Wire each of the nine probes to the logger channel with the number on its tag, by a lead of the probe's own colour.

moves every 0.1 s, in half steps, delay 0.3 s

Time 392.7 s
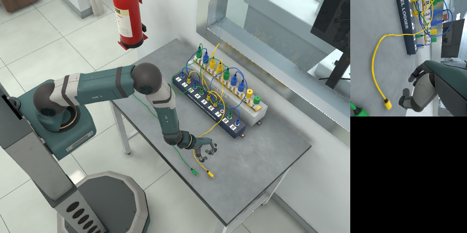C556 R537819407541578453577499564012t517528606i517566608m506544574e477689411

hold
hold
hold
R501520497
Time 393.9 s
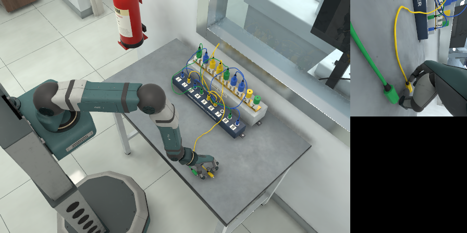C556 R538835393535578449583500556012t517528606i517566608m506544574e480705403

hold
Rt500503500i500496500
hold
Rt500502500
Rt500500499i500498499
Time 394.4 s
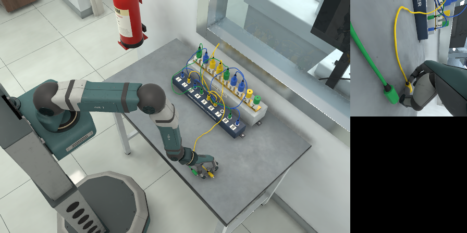C556 R538835393535579449583500556006t518532606i518562608m506544574e480705403

Rt501506496i502492496m500500497
Rt502511494i503487493
R500500500i502489494m500500497
Ri501488495m500500497
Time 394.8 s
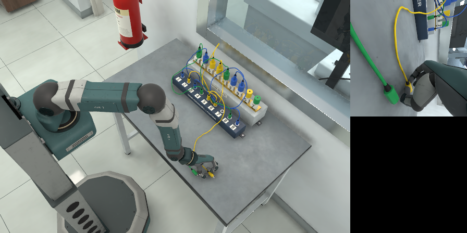C556 R538835393535579449583500556004t517533606i518560608m506544574e480705403

Rt500509496i500490495m500500497
Rt500505498i501493497m500500497
R499496498t500504498i501495497m500500497
R500472500t500503499i501495498m500500497
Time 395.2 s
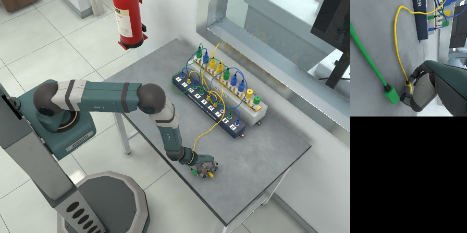C556 R538835393535579449583500556003t518534605i518559607m506544571e480705403

R504442505503502501500t500504498m500500497
R510420515510506497500m500500497
R518412529518510496500t500503499i501496498m500500497
R525418543524512495500m500501498
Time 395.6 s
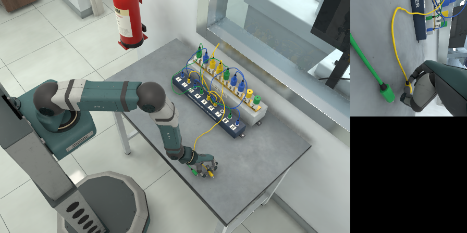C556 R538831393535579449583500556003t518534606i518559608m506544566e480702403

R531428550531516496500
R533434553533518495500
R533438555533516495500t500502499
R532440558533516495500
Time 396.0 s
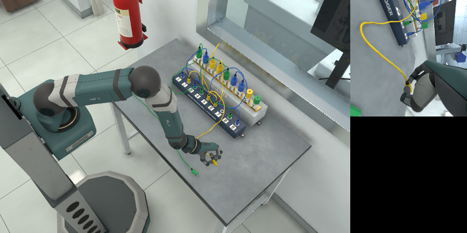C556 R542814401534584458586490549003t518534606i519559608m506545563e477687406

R532440558536516496500
R532442558536516496500
R532442558534516497500
R532442556534516497500t500503498
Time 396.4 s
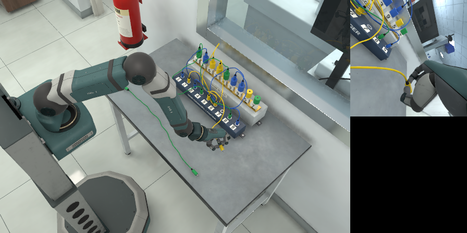C556 R548803411533591474591478536003t518534606i519559608m506545563e473678411

R532444556535516499500t500502499
R532446556535516499500
R532448558535514499500t500504499i500495497
R532452558535514499500t500503499i500496498
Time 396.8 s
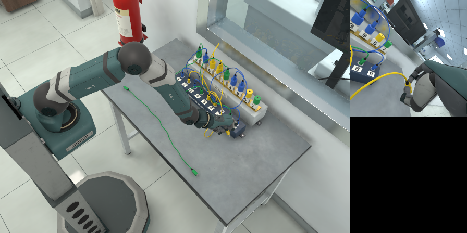C556 R556789425533594496593468516003t518534606i519559608m506545563e470672415

R533454559538514500500t500504498i501495497
R533456559536514500500i501494497
R534460561536514500500t500506497i501493496
R534466561537514502500
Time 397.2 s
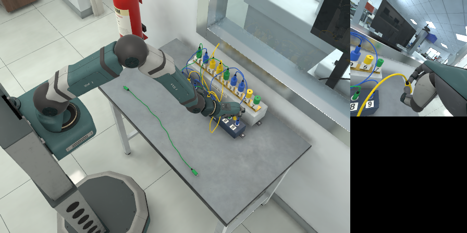C556 R563778438534593516594466497003t518534606i518559608m506545563e467668419

R534470561537514502500t501507497i502492495
R535474563537512502500
R535482563537512502500t501509497i502490495
R536490565535512503500t501509496
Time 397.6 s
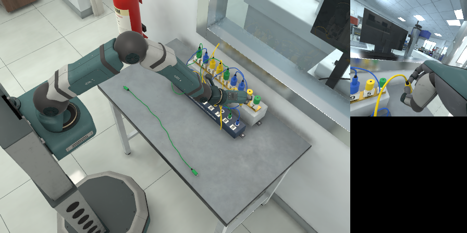C556 R570770451535586536593471478003t518534606i518559608m506545563e467669423

R539496566536512505500
R540500568536512505500
R539504566536512505500t500508497i501491495
R536520565536510505500t500507497i501492495
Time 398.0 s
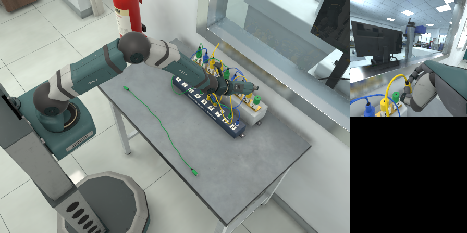C556 R578766465538575554591481464003t518534606i519558608m506545563e469673428

R532540558533510504500
R524562540521506503500
R511574519512504501500t501506497
R504572505i502493496
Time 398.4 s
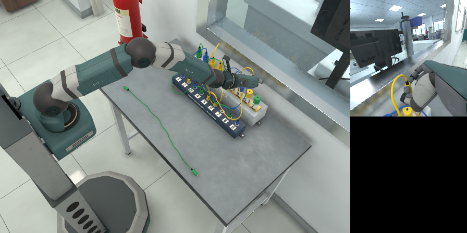C556 R586769480540561569588495453003t518534606i518558608m506545563e472684434

R500560500i501493497
R499536498t500504498i501495498
R499514498t500503499i501496498m500500501
Ri501496498
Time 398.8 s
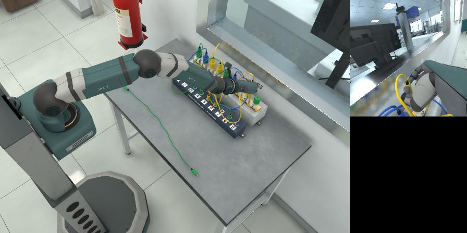C556 R589783484541556572587500451003t518534606i519558608m506545563e475700437

Rm500499502
R499500498498500501500
R500506496495498503500
R498510492491498504500m500500501
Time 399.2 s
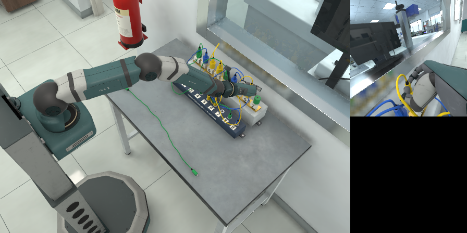C556 R588786484541556572587500451003t518534606i519558608m506545564e476704437

R499512494493498504500m500500501
R499508498
R500508500m500500501
R500508500
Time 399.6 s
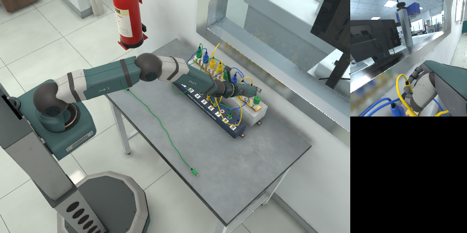C556 R588787483539559570588500452003t518534606i519558608m506544565e476704437

R500510500
R500508500
R500506500
hold
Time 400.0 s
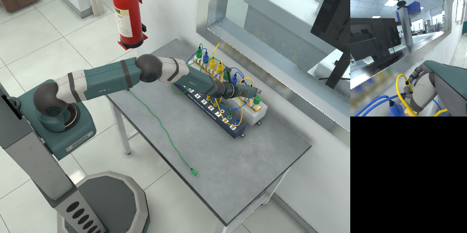C556 R588789483539560570588500452003t518534606i519558608m506544566e476705437

Rt500504498i501495497m500500499
Rt500505498i501494497m500501498
Rt500508497i501492496
R498506501507504496500t501515492i503486491
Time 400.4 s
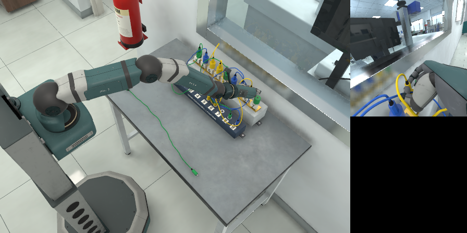C556 R588790483539560570588500452003t518534606i519558608m506544566e476706437

R498510501515506490500t502522486i504479485
R498512501519508489500t502524485i505478484m500500499
R498514501520506490500
R499518503513504494500m500500499
R499522503
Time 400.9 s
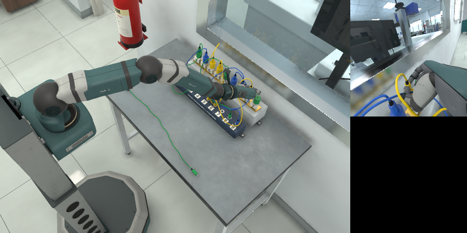C556 R588790483542555572587499450003t518534606i518558608m506545565e476707437

R497528504502500499500m500500499
R497528504
R496524502
R496520502
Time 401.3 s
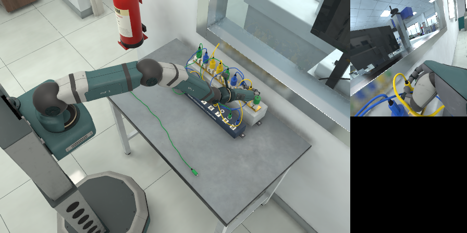C556 R588791483547546576585499448003t518534606i519558608m506545564e476711437

hold
R496520502
hold
hold
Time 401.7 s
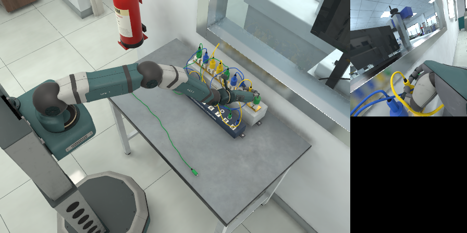C556 R588793483547545576585499448002t519534606i519559608m506545563e476714437

R500508500
R502496499t502523485
R502494499t501517490i503484489m500499502
Rt500505498i501496496m500499506
Rt499495500i499506499m500497509
Rt499493500i499508499m500499508
Rt499493501i498508500m500500506
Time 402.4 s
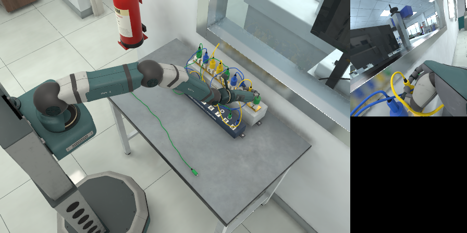C556 R588793483547546576585500448002t518534607i518558609m506545563e476712437

Rt499496500i499504500m500500502
Rt500498500i500501500m500501502
R496500497
R486488480500502500500
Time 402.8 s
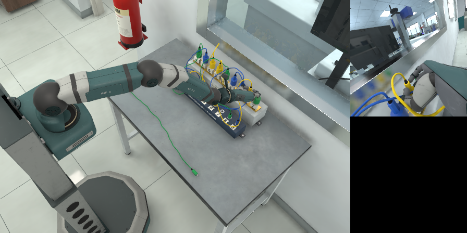C556 R588792483547545576585499448011t517529607i517565607m506543573e476712437

R476474460500504500500
R468454449500506500500
R463442447500506500500t500501500
R454430451498504501500
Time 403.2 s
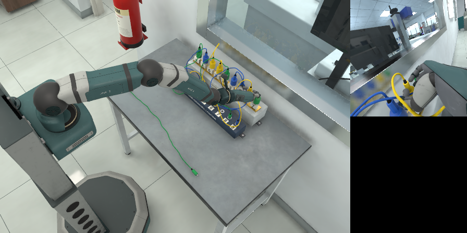C556 R587792482547546575585500447013t517527606i517567607m506544574e476710436

R443428461495502503500
R422448487491496504500
R402478514487490506500
R394504534484484508500
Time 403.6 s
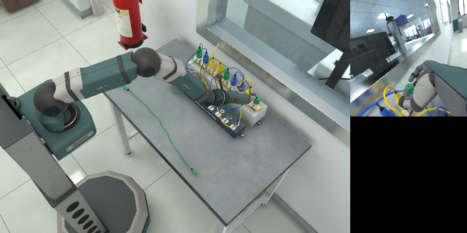C556 R580780470550546573583499444013t517527607i517567607m506544574e475691432

R396514542484482508500
R395518545484480508500
R395518545483480506500
R394520547483478506500
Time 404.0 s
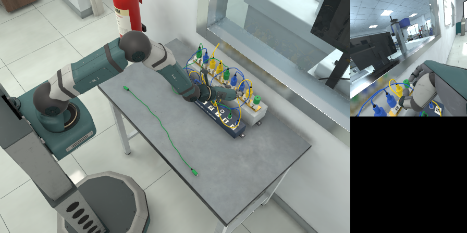C556 R561774470544554572586498449012t518528607i517567607m506544574e468674433

R396520546485478505500
R396520546485478505500
R395520545485476505500
R395524545485476505500
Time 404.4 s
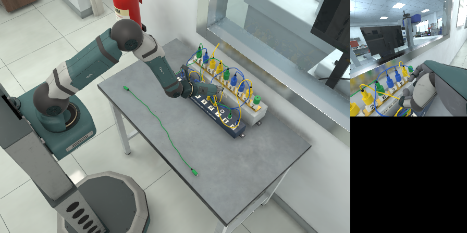C556 R539778478532564570592496461012t518528607i517567607m506544574e462668437

R397528544487476504500
R399530545487474504500
R399534545488474503500
R398538543488474503500
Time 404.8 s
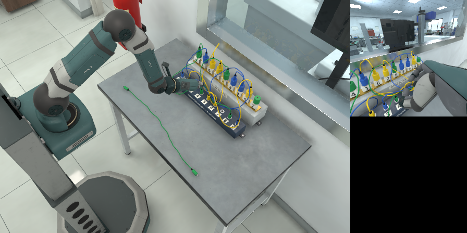C556 R517783487518572567597496477012t518528607i517567607m506544574e457664444

R400542542489474501500
R404548540489474501500
R406550539492474502500
R405554537492474502500
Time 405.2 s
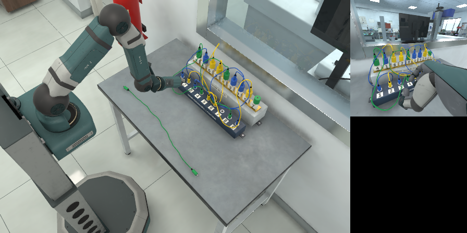C556 R496790495505578562600497496012t518528607i517567607m506544574e452665452

R405556537492474502500
R407556538493472499500
R407556538493472499500
R407558538494472501500
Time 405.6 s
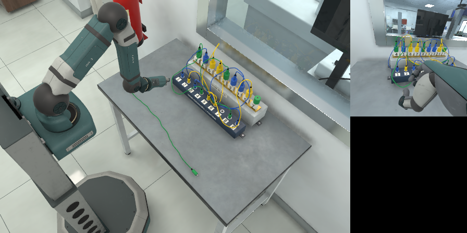C556 R476801502494583556599498515012t518528607i517567607m506544574e449672463

R409558538494472501500
R408558536493472499500
R410556535495472498500
R421550530496476500500
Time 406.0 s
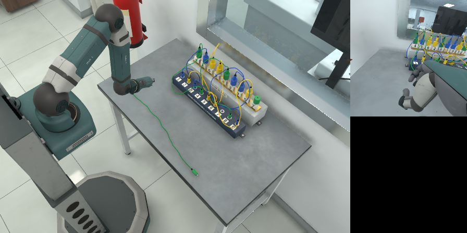C556 R456813509483586549594498534012t518528607i517567607m506544574e442682475

R438538523496480500500
R463520516
R485506505500496500500
hold
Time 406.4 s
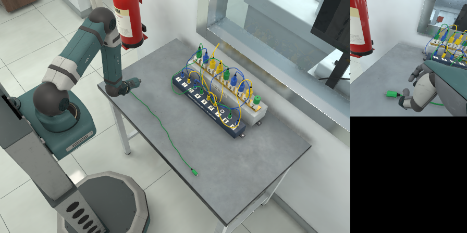C556 R438825516476588541586500552012t518528607i517567607m506544574e432693485

R500500500
R501504502
R502520508
R503536514
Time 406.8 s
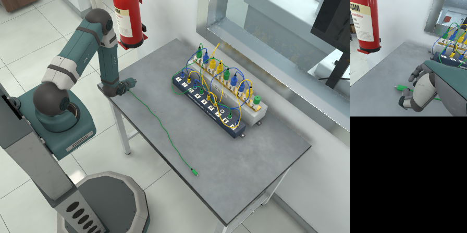C556 R434828518474588539583500556012t518528607i517567607m506544574e429695487

R502540513
R503532505
R502518499
hold
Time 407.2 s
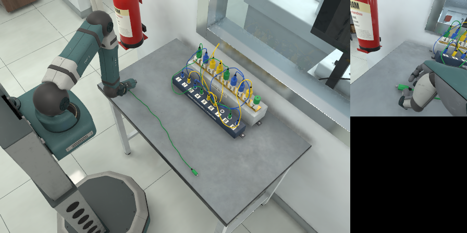C556 R434832519473588539583500556012t518528607i517567607m506544574e429699488

hold
Rt499504500i500495500
hold
hold
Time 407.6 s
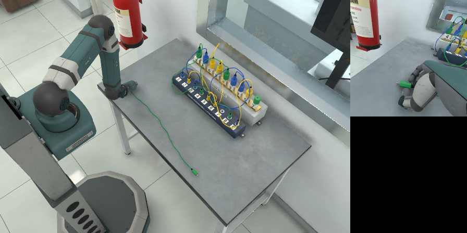C556 R434836520473588539583500556012t518528606i518567607m506544574e429703488

Rt500503500i501496500
hold
hold
Rt499499500i499500500
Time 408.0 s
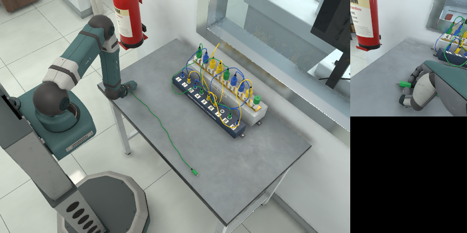C556 R434836520473588539583500556008t518531606i518563607m506544574e429703488

Rt500505497i501494497m500500498
Rt501512494i502488493m500500497
Rt501515493i503485492m500500497
Rt501511495i502489495m500500497
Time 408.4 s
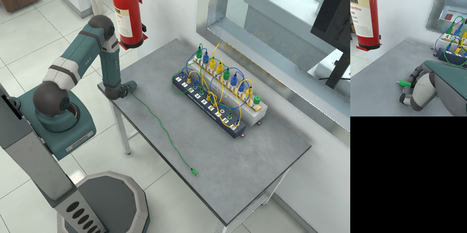C556 R434836520473588539583500556005t518532606i518560607m506544574e429703488

Rt500507497i501493498m500500497
Rt499503499i500497499m500500497
Rt499501499i500498499m500500497
Rm500500497
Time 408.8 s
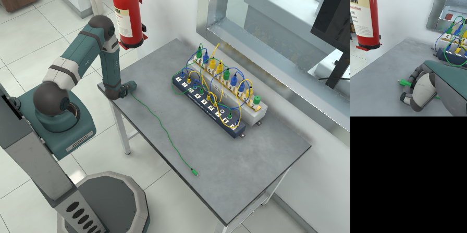C556 R434836520473588539583500556001t519535605i519558606m506544570e429703488

R500496500m500500497
R502472499m500500497
R505444497499498498500t500502499i501496499m500501498
R520426490498496492500t500503499
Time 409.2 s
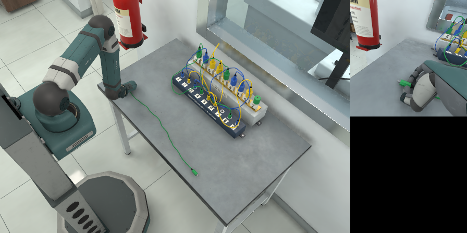C556 R434836520473588539583500556002t518534606i518559607m506544567e429703488

R540422483497496484500i501495498m500501499
R563430474496494478500t500504498
R578442469493492472500t501505498i501494497m500500499
R585450465491492469500t500504498i500496498m500500499
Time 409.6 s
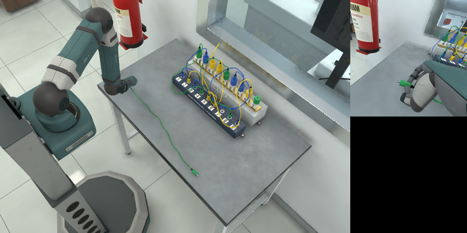C556 R437824518477590538582497557003t518534606i519559607m506545564e430693486

R586454462489492468500i501495498
R588456462488492466500t500505497i501494497
R588456462486492467500t500506497
R589454463484492468500t500507497i501493496
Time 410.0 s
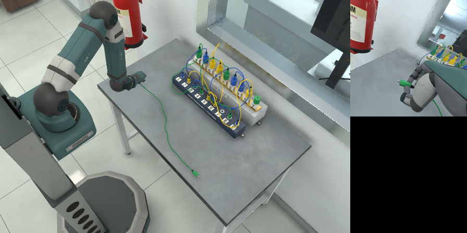C556 R454812512494595532577484562003t518534606i518558607m506545563e437681477

R588454462482492469500t501508496i502492495
R588456462482494469500i502492496
R588458462482494469500t501509496i502491496
R588462462481492469500
